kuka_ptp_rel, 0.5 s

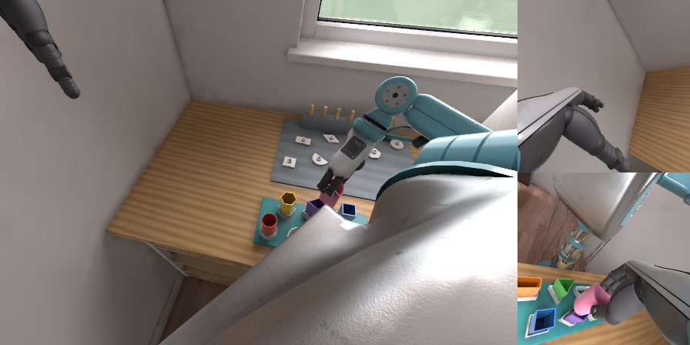R joints -44 50 43 126 99 -91 -79, 188 -377 202, 0 0 -100, 5 100 0, 24, tips 15 28 124, 21 67 125, 5 67 125. L joints 104 5 -69 88 63 -105 74, 473 -27 499, 0 0 -100, -100 0 0, 96, tips 15 12 123, 21 -106 124, 4 -106 125. Torso joints 472. Base. Head -40 54. Camera 82 -47 660, 45 -38 -81, -64 -77 0

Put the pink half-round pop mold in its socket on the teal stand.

R: PTP_REL {A1 19.91, A2 14.89, A3 -34.26, A4 2.46, A5 -1.54, A6 3.17, A7 -9.58}
R: GRIP(9.9)
L: PTP_REL {A1 0.05, A2 -0.04, A3 0.02, A4 -0.08, A5 0.02, A6 -0.01, A7 -0.04}
